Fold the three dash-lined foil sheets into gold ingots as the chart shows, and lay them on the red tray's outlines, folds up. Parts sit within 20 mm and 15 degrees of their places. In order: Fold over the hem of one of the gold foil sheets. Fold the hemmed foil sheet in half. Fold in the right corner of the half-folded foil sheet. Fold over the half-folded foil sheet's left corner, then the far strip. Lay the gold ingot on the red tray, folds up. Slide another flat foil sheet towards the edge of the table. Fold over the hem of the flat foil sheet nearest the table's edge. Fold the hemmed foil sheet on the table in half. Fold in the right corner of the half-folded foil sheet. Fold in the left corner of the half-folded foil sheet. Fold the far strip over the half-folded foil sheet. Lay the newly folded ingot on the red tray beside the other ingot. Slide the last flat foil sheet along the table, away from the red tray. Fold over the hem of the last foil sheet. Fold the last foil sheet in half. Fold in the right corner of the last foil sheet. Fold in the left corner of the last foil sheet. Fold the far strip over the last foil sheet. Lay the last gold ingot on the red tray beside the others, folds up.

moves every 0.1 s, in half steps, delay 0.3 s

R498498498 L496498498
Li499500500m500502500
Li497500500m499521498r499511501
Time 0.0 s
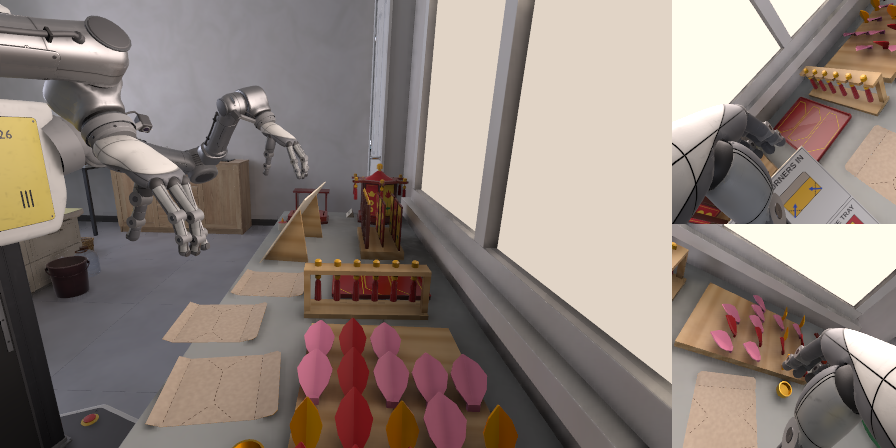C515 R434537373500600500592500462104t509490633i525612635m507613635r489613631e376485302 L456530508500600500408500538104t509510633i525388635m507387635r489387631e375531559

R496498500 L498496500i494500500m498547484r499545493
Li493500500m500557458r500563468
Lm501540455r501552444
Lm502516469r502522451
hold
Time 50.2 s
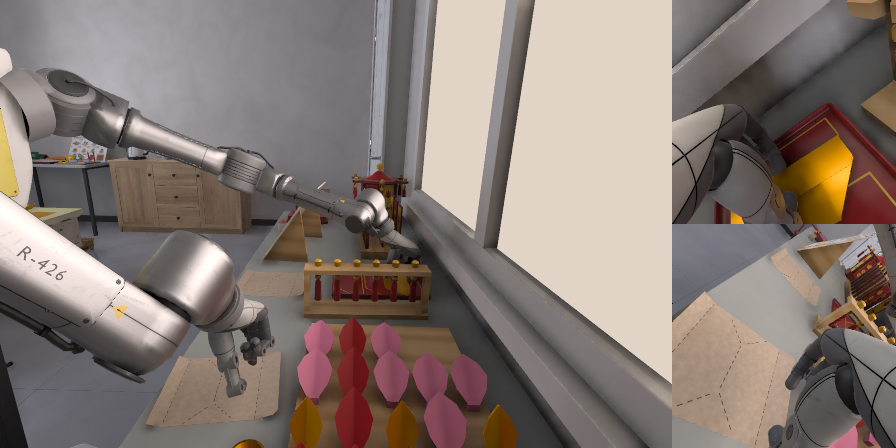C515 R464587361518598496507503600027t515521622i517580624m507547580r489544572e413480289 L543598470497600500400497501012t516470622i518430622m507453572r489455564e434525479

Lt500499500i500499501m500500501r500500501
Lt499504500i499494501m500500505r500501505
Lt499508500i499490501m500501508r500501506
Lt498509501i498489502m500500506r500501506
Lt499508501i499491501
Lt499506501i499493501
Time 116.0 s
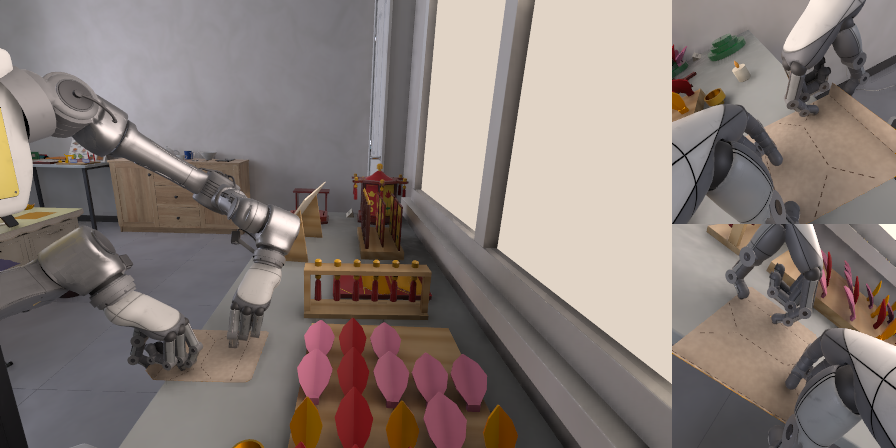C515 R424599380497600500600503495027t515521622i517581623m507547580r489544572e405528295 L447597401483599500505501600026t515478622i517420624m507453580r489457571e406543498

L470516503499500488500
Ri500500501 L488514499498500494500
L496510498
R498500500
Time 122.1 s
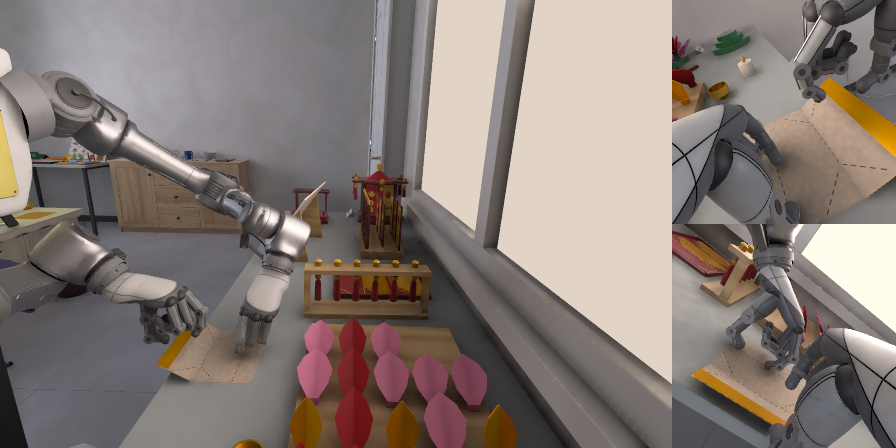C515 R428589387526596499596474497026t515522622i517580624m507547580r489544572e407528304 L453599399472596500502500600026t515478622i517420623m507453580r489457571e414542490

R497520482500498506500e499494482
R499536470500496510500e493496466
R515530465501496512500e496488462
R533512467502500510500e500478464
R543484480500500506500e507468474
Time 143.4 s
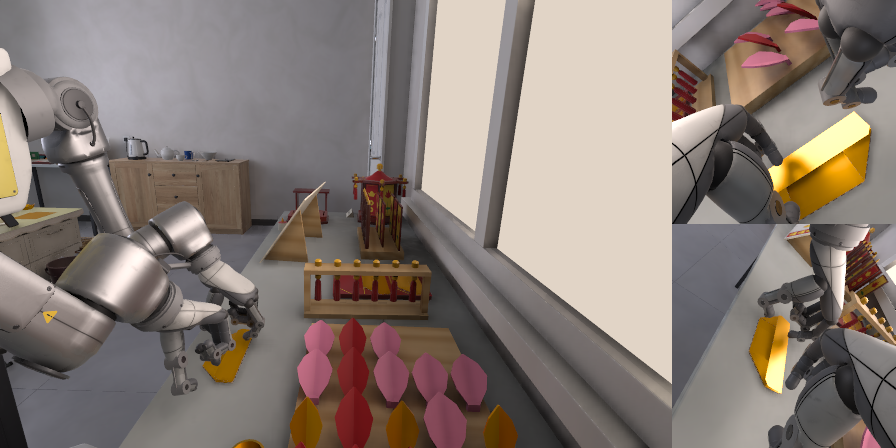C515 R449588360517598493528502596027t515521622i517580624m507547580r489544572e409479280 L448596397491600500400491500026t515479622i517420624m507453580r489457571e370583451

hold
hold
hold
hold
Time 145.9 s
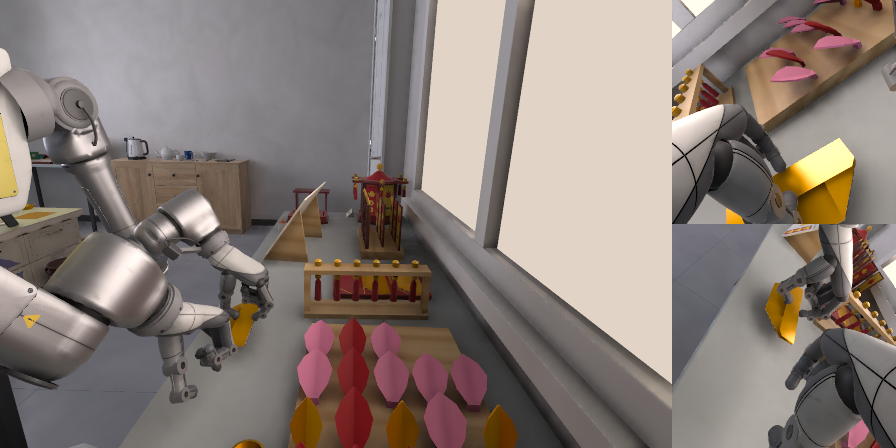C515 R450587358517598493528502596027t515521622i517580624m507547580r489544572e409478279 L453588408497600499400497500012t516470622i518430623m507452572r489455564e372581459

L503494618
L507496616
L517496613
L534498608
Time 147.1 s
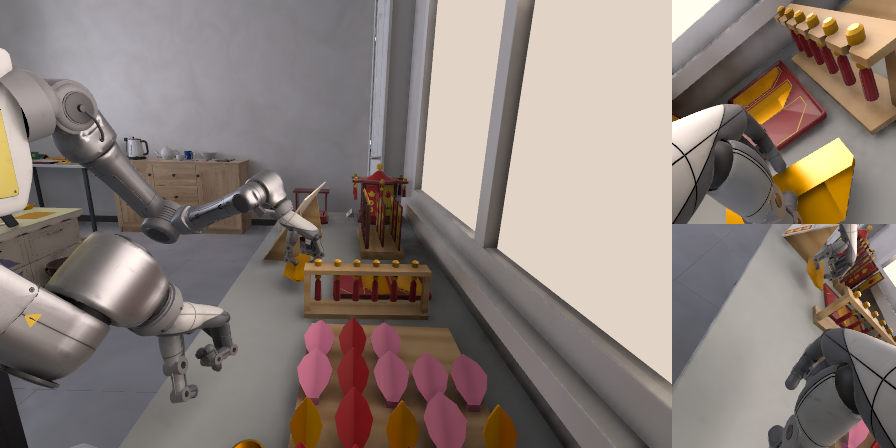C515 R450587358517598492528503596027t515521622i517580624m507547580r489544572e409478279 L478587470496600500400496501012t516470622i518430623m507452572r489455564e375564493

L588510498
L562506497
L530502495
hold
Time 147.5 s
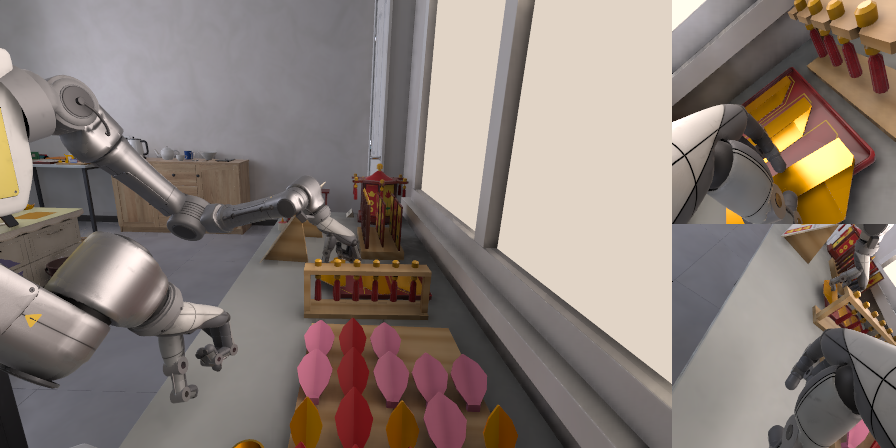C515 R450587358517598492528503596027t515521622i517580624m507547580r489544572e409478279 L505591471495600500400495502012t516470622i518430623m507452572r489455564e399558486

hold
hold
hold
hold
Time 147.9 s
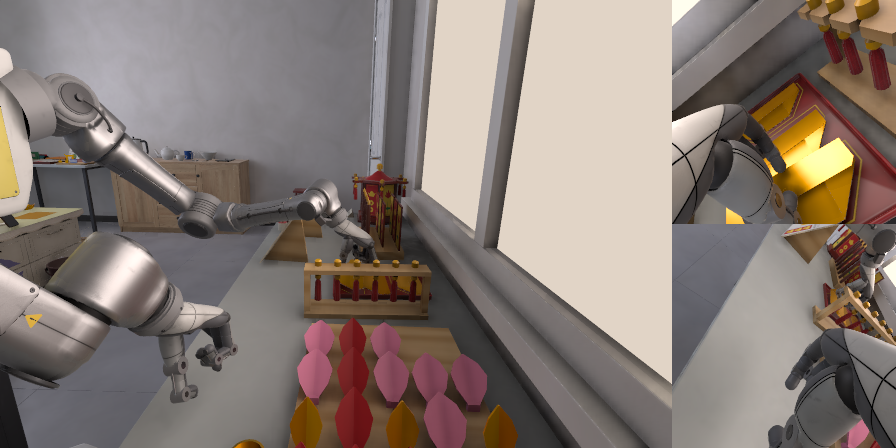C515 R450587358517598493528503596027t515521622i517580624m507547580r489544572e409478279 L511592471496600500400496502012t516470622i518430623m507452572r489455564e402557484

L498496496
hold
hold
hold
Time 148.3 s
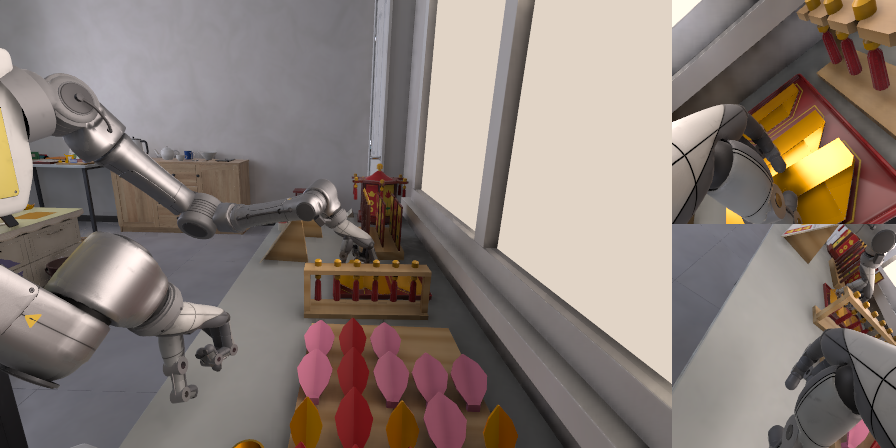C515 R450587358517598493528502596027t515521622i517580624m507547580r489544572e409478279 L511592471497600500400497502012t516470622i518430623m507452572r489455564e402558484

L498518498
L498536498
L496534498
L496518498
L496508498500500500500
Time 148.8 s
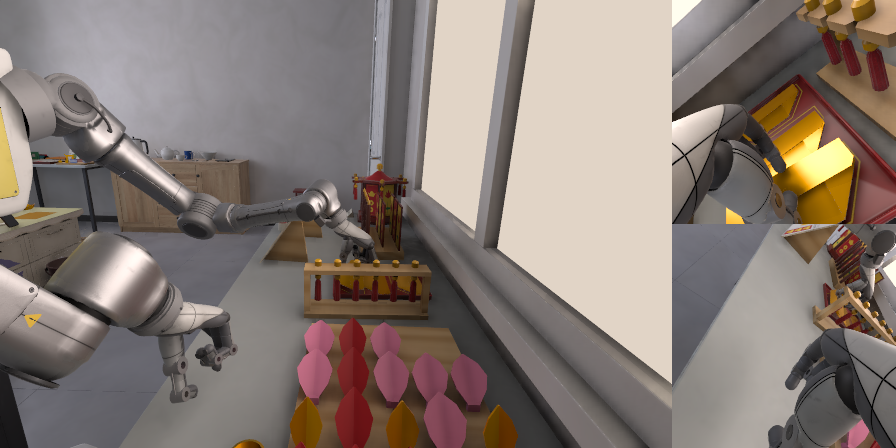C515 R450587358517598493528502596027t515521622i517580624m507547580r489544572e409478279 L512593471497600500400497502012t516470622i518430623m507452572r489455564e402558484

hold
hold
Li500503500
Lt500499500i500500501m500501501r500500501
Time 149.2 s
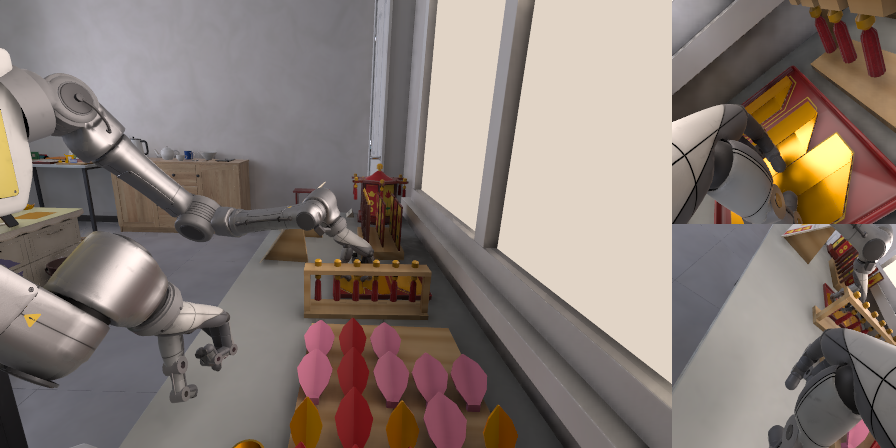C515 R450587358517598493528502596027t515521622i517580624m507547580r489544572e409478279 L511598471497600500400497502012t516470622i518430623m507452572r489455564e401559483

Lt499505500i499494501m500501505r500501505
Lt499508500i499490501m500501508r500501506
Lt498509500i498489501r500501506
L498502500t499508500i499489501
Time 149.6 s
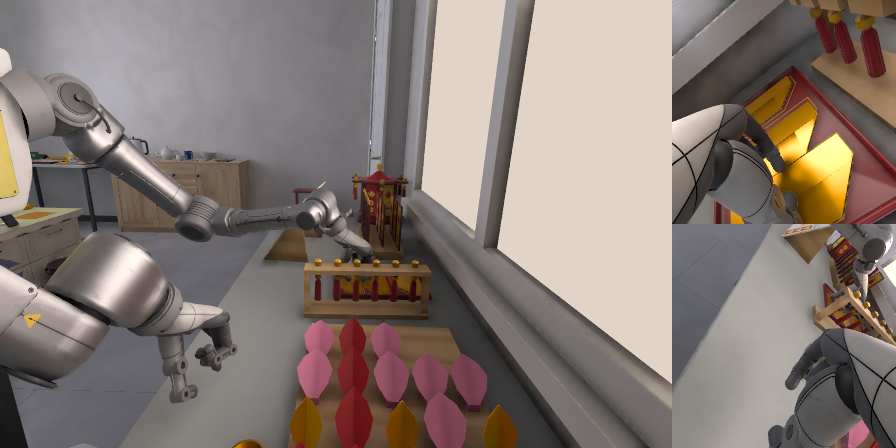C515 R450587358517598493528502596027t515521622i517580624m507547580r489544572e409478279 L512598471497600500400497502012t516470622i518430623m507453573r489455565e401559483

Lt499506501i499491502
Li499492502
L498500500
L498494500t500501500
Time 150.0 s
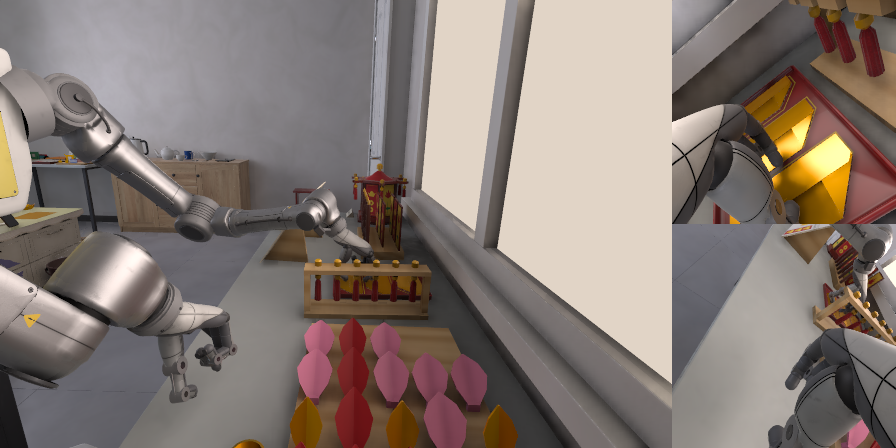C515 R450587358517598493528502596027t515521622i517580624m507547580r489544572e409478279 L511598471497600500400497502027t515480622i517421622m507453580r489457572e401559483

L498486500i499496502
L498474498t500498500
R498490498 L494460498i500502500
R496450498 L480448499t500498500i500505499
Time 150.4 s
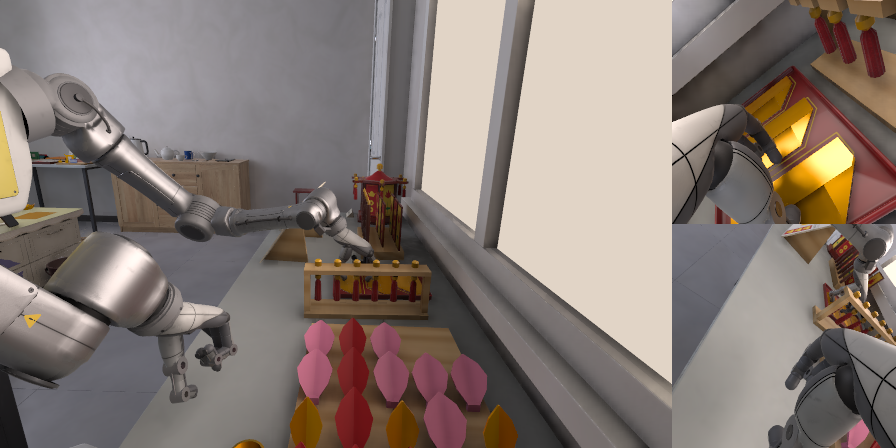C515 R450587358517598493528503596027t515521622i517580624m507547580r489544572e409478279 L511597471497600500400497502031t514482622i516415624m507453580r489457572e402559483

R496414500 L466440501
R496430500 L450424500
L440414501i500501500
R498498498 L438408499
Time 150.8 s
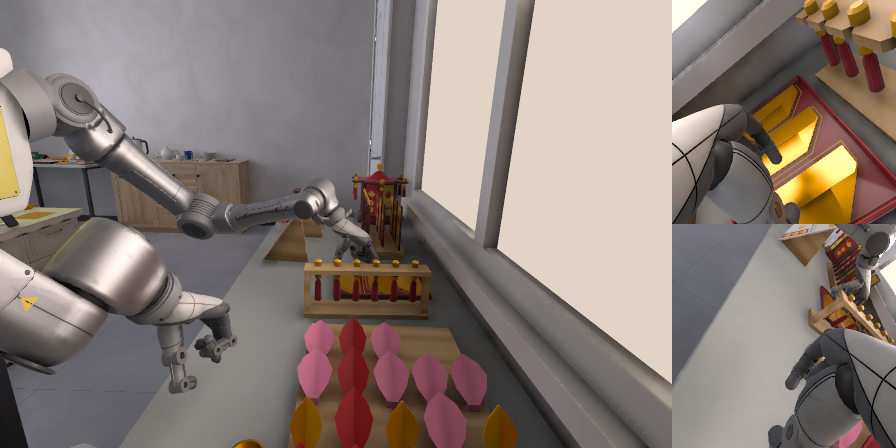C515 R450580358517598493528502596027t515521622i517580624m507547580r489544572e408474279 L509589471497600500400497502027t515479622i516418624m507453580r489457572e401558485

L442410498
L452428500
L464448500
L480472501
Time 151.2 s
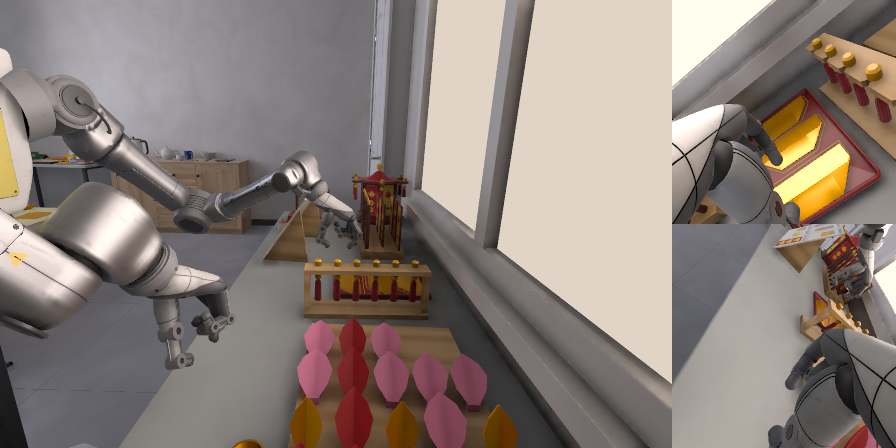C515 R450574358517598493528502596027t515521622i517580624m507547580r489544572e407466279 L496569471497600500400497502027t515479622i517420624m507453580r489457572e395556493

hold
hold
L498498498
R498498498
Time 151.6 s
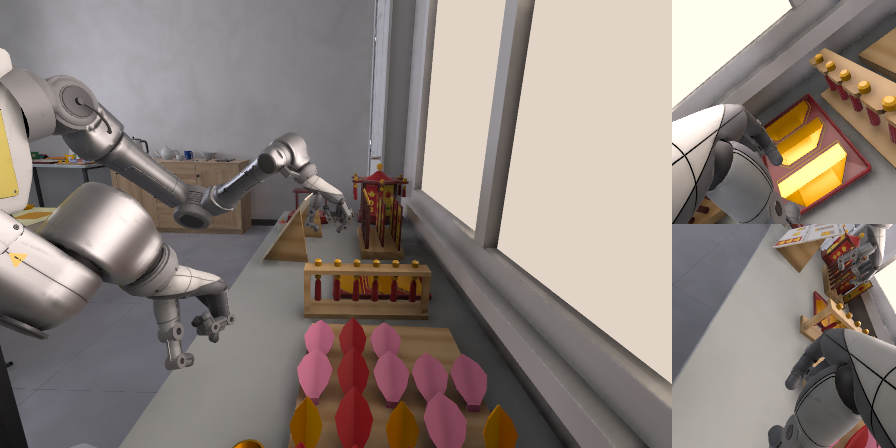C515 R450574358517598493528502596027t515521622i517580624m507547580r489544572e407466279 L491563471497600500400497502026t515479622i517420624m507453580r489457572e394554495

hold
hold
R496498498 L498496500
hold
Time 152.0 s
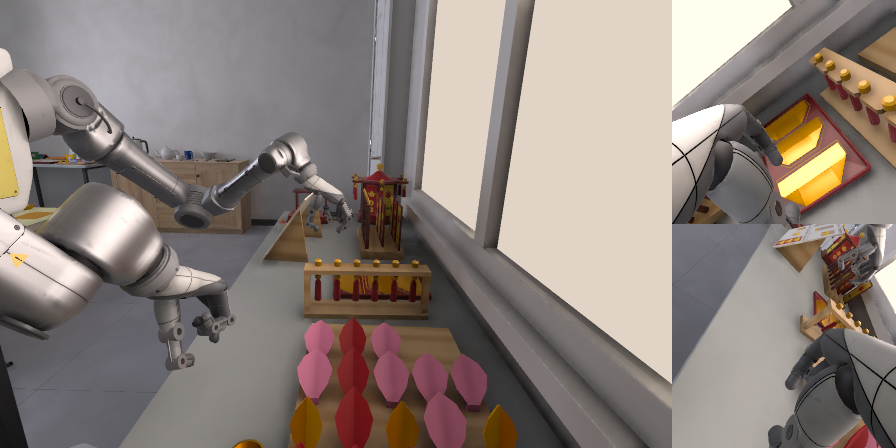C515 R450574358517598493528502596027t515521622i517580624m507547580r489544572e407466279 L491563471496600500400496502026t515479622i517420624m507453580r489457572e395554495

hold
hold
hold
hold
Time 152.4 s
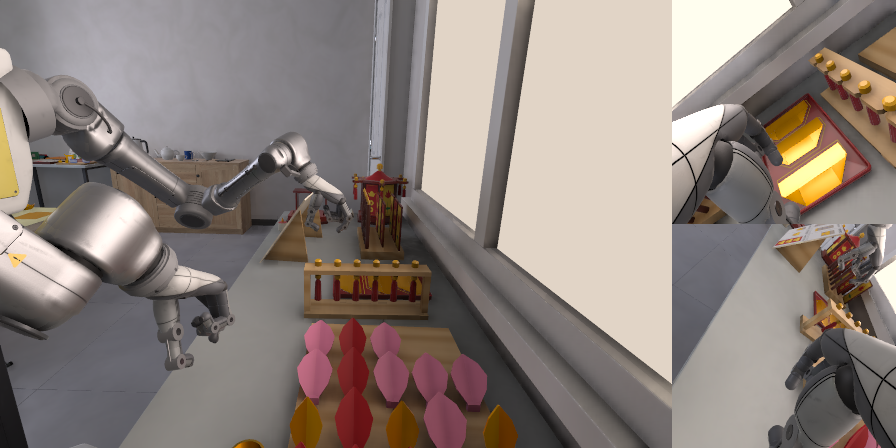C515 R450574358517598493528502596027t515521622i517580624m507547580r489544572e407466279 L491563471496600500400496502026t515479622i517420624m507453580r489457572e395554495

done
